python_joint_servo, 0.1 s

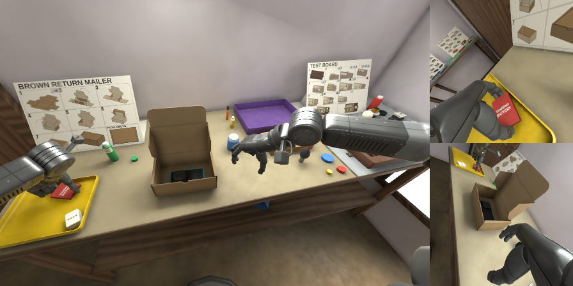R joints 109 70 -110 124 84 -46 11, 422 -214 117, 0 0 -100, 71 70 0, 74, tips 15 2 124, 24 91 126, 6 91 125, -10 40 66, -22 39 59. L joints 76 55 -83 91 44 -93 109, 529 414 18, 0 0 -100, -31 -95 0, 67, tips 15 -6 125, 24 -88 125, 7 -88 124, -10 -42 56, -22 -41 51. Torso joints 249. Base. Camera 114 -21 541, 70 -18 -69, -23 -97 2
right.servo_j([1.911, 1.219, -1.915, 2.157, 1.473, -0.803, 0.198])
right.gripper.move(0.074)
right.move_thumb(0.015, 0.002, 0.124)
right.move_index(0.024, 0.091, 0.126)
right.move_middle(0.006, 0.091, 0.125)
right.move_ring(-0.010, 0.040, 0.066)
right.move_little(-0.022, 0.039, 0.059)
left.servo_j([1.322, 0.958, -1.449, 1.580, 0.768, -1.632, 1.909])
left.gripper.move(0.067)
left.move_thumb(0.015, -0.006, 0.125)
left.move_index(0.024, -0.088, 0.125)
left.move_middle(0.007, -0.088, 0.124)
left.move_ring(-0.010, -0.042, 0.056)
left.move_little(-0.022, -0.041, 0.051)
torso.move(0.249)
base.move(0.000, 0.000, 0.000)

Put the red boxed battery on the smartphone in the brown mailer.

right.move_little(-0.021, 0.039, 0.059)
left.servo_j([1.329, 0.964, -1.445, 1.593, 0.773, -1.647, 1.903])
left.gripper.move(0.053)
left.move_thumb(0.015, -0.022, 0.124)
left.move_index(0.023, -0.082, 0.125)
left.move_middle(0.007, -0.080, 0.124)
left.move_ring(-0.011, -0.043, 0.056)
left.move_little(-0.021, -0.042, 0.051)
